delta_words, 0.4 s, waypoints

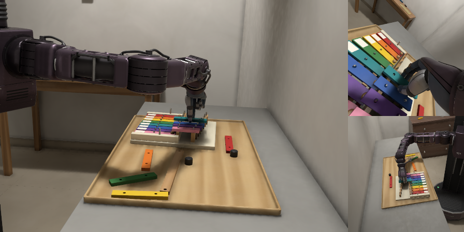R 67 330 1161, 0 100 -1, 11 1 99, 19, tips 13 22 105, 20 54 105, 6 54 106, -9 34 50, -18 35 43. Base. Camera 401, 1 27 96, 100 -4 0

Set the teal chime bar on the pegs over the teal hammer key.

R right 0 cw 1 open 15t500493500i500508500m500508500r500500501l500498504 B500500500
